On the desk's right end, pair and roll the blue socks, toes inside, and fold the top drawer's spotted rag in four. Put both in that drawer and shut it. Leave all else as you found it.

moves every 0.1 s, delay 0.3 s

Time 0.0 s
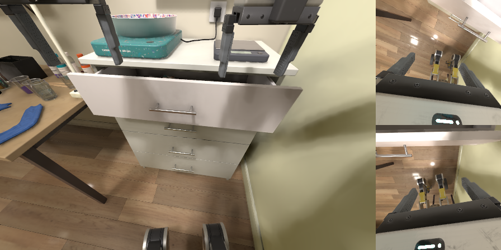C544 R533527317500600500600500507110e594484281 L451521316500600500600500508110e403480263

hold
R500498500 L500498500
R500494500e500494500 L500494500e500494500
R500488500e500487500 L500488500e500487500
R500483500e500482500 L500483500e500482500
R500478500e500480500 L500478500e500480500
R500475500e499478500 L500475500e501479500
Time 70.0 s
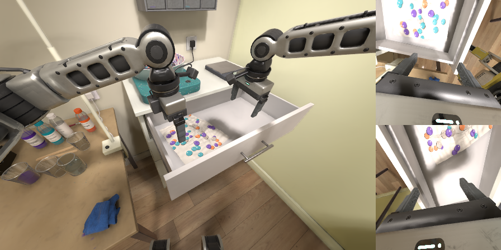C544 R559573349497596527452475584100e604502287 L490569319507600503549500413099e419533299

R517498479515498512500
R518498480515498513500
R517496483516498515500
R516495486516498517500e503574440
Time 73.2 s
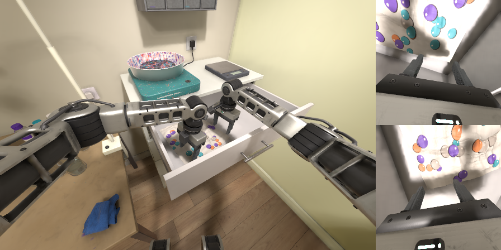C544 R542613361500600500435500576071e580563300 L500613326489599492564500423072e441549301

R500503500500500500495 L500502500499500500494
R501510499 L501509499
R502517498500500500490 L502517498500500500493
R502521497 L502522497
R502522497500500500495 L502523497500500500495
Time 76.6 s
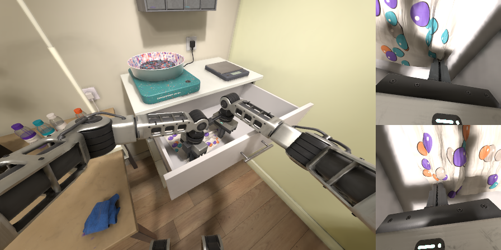C544 R542626360501600501436500577010e580568298 L503626326490599491564500423002e445556300

R493488509504500495500
R493490508504500495500
R496494505
R499498502501500499500
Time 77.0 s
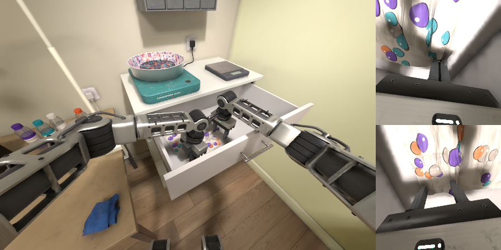C544 R540621362509599507436500577056e578567299 L503625326490599491564500423002e445556300

hold
R500501500
hold
hold
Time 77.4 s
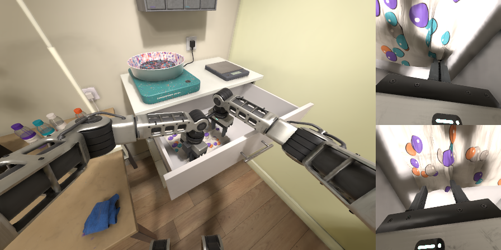C544 R539620363510599509436500577056e577566300 L503625326490599491564500423002e445556300

hold
R500502501
hold
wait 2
R504505494500501500500
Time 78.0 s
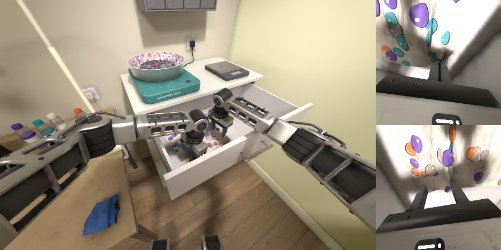C544 R539621363510599509436500577056e577566300 L503625326490599491564500423002e445556300

R507510488
R507514490500501500500
R504516494500501500471
R500511498
R499505499499500500490 L499505500
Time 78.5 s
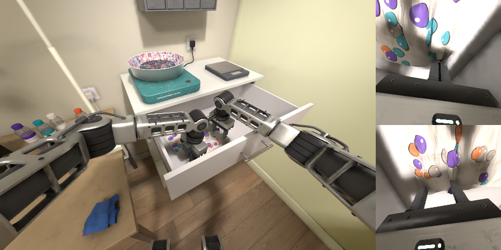C544 R542624359510599509437499577056e580568297 L503626326490599491564500423002e445556300

R498505500499500500490
R497505500499500500490
R498505500499500500490
R499505500500500500490
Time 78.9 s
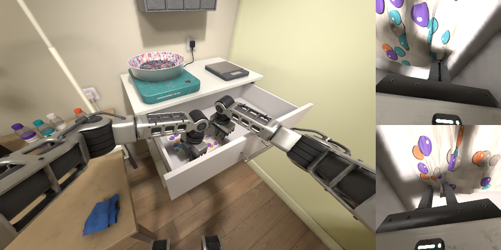C544 R542626359510599509437499578027e580569297 L503626326490599491564500423002e445556300

R500505499500500499491
R500505499499499499493
hold
R501505499499500500495
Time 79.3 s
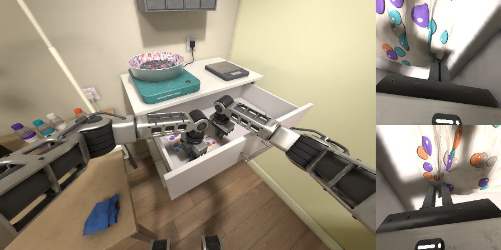C544 R541626359510599510437499578007e580569297 L503626326490599491564500423002e445556300

hold
hold
hold
R501496499 L499496499500500500500
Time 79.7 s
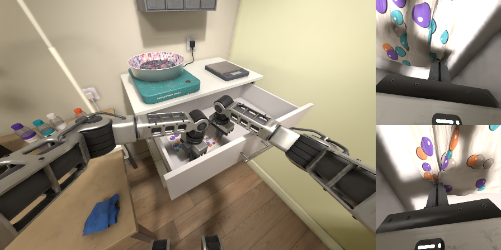C544 R541626359510599510437499578002e580569297 L503626326490599491564500423002e445556300

R502485498498499501500 L499485499501500499500
R502468498497499503500 L500468498502500497500
R502456497497499504500 L501456497503500496500e485477506
R502451497496499504500 L501451497504500496500
R502449497496500504500 L501449497503500496500
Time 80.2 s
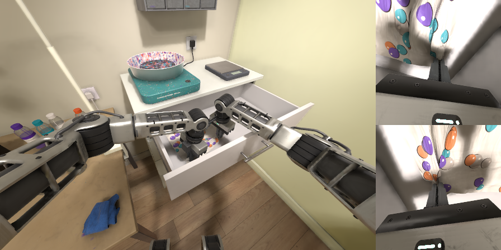C544 R541621358509599508437500577002e582567297 L502621325491599492564500423002e442553300

R502446495497502504500e510473508 L499447498502502496500
R502445492497503503500e516461508 L498445499502504497500
R503443489498505502500e518454506 L497443499501506498500
R503442487499508501500e516453503 L495441499501508499500
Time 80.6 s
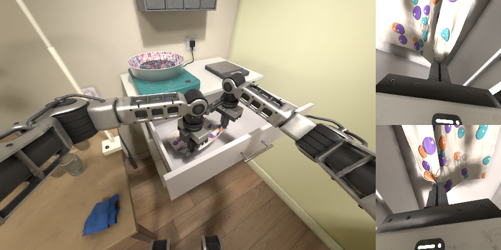C544 R542599357503600503437500577002e585558300 L503599324498600498564500423002e435542302

R502441485499510501500e515450500 L493441499501510500500e496462500
R502441483499511501500e512447497 L492441500500511501500e497455497
R499441482499511500500e507447495 L489441501499512501500e496451493
R493442481499512500500e501447494 L483442501500512500500e490450488
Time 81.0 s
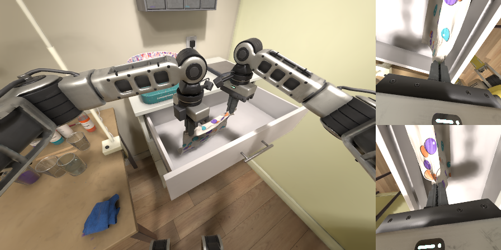C544 R543573352500600501445499583002e593536302 L501573323501600500555500417002e432528303

R481445480500513500500e493447493 L472447501500513500500e481453483
R470451479500514500500e485447493 L463452502500514500500e475460479
R461459478500515500500e477451494 L454460503500515500500e469469476
R455466479500515501500e471463498 L449467503500514500500e467476474
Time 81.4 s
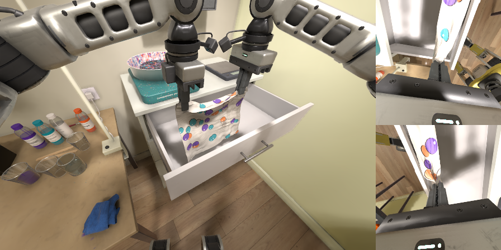C544 R540545342500600500463500593002e593513299 L493544324500600500537500407002e427506297

R455473480500513501500e468476502 L450474502499513500500e470481475
R460478483499511500500e470478500 L455478503500512500500e475485477
R470484487499509500500e476478496 L466484503500509501500e483488482
R479490492500506500500e484485496 L478490501500506501500e490493489
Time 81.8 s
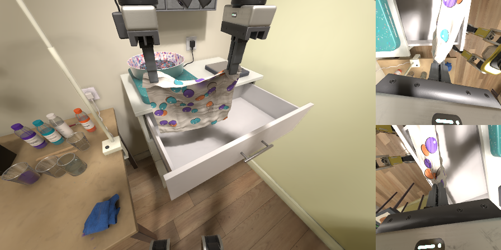C544 R524530334500600501481499598002e581496298 L474530324501600500519500402002e414495286

R490495497 L490495501
R498499500500501501500
R501500500
hold
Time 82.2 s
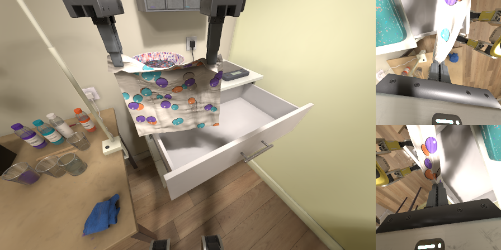C544 R512524329501600500492500600002e573490297 L461524325500600500508500400002e408492281

hold
hold
L500500500500501500500
R500499500
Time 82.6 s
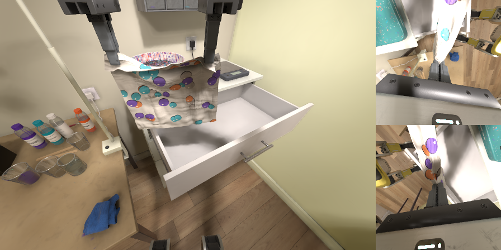C544 R512524329500600500493500600002e574490297 L461524325500600500508500400002e408492281

hold
hold
hold
B500500502
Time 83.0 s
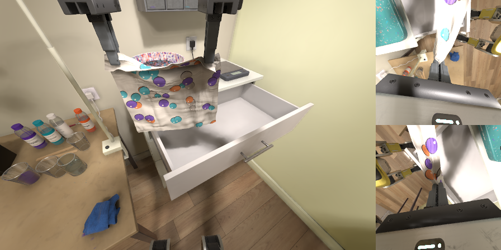C544 R512524329500600500493500600002e574490297 L461524325500600500507500400002e408492281

B500500508
B500500518
B500500529
R499500500 L499500499 B500500540
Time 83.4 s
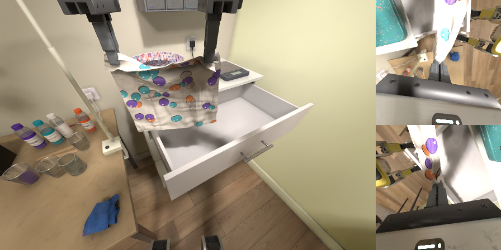C544 R512524329500600500492500600002e573490297 L461524325500600500507500400002e408492280

B500500549
R499500500 L499500500 B500500557
L499500500 B500500563
R499500500 L499500500500499500500 B500500569
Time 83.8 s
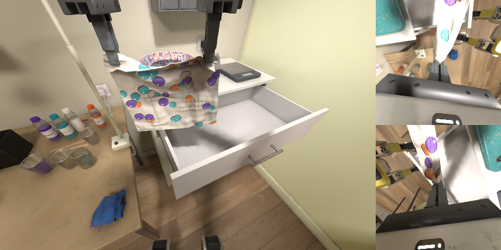C544 R512524329500600500493500600002e573490297 L461524325500600500507500400002e408492281

B500500574
B500500577
B500500577
R500500500 B500500577
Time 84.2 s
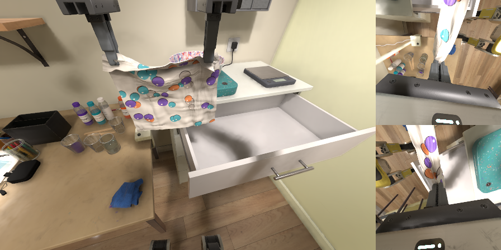C544 R512524329500600500493500600002e573490297 L460524325500600500507500400002e408492281

R500500500500499500500 B500500576
B500500572
B500500567
B500500561
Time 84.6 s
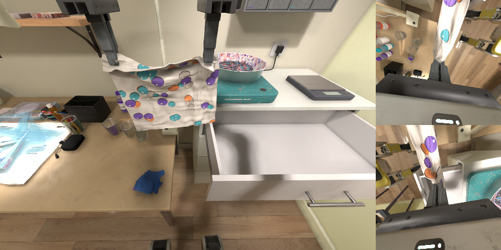C544 R511524329500600500493500600002e571490299 L460524325500600500507500400002e406492278

R501500500 B500500554
B500500545
L501500500 B500500536
B500500526
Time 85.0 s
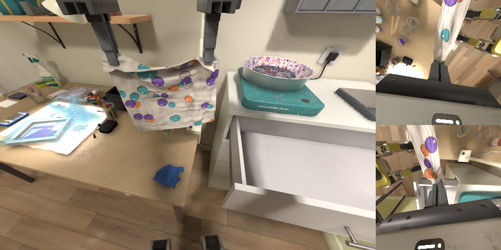C544 R511524329500600500492500600002e572490298 L460524325500600500507500400002e407492279

R501500500 B500500515
R502500500 L501500500
hold
hold
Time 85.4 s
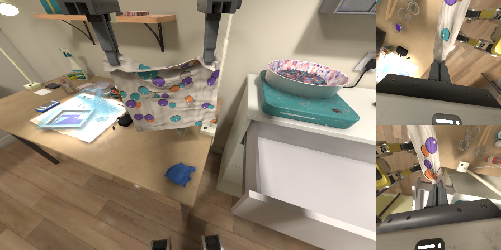C544 R512524329500600500492500600002e573490297 L460524325500600500507500400002e408492281

hold
hold
R493505496500501500500 L494505499500501500500
R485511491500503501500 L486511498500503499500
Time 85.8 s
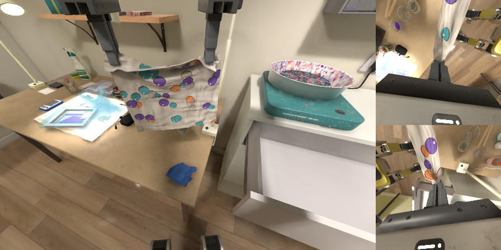C544 R512524329500600500492500600002e574490297 L461524325500600500507500400002e408492281

R473519486500506501500 L475519496500506498500
R464525481500508502500 L466525495500508498500
R457530477500509502500e478501505 L459531494499509498500
R454533475500510502500e473500504 L457533494499510498500
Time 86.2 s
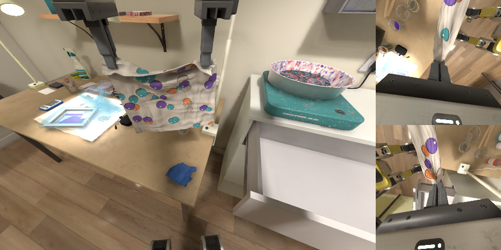C544 R505529325499600500498500600002e571490298 L455529324501600500502500400002e402496279

R453534474500511503500 L456534493499511498500
R453534474500511503500 L455534493500511498500e472524474
R453534474500511503500 L455534494500511498500e475522472
R453535475501511502500 L456535494500511498500e479522473
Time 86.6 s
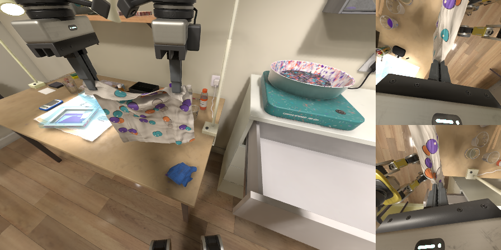C544 R489541316497600501511500599002e559491300 L439541321504600499489500401002e387507270

R458537481501510502500 L461537498500510499500
R466540490500509502500 L469540504499509499500
R483540505500506502500 L484540514500506499500
R498538519e495518507 L498538522
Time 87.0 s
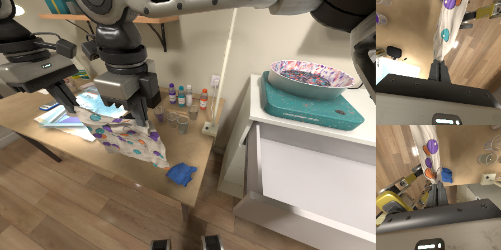C544 R466559304494600503529499596002e541495301 L417559319508600498471500404002e378517259

R506535526e501517508 L506535526
R509533528502500500500 L509533527502500500500
R510532530503500499500 L510532529503500499500
R511530531503500499500 L511530531503500499500
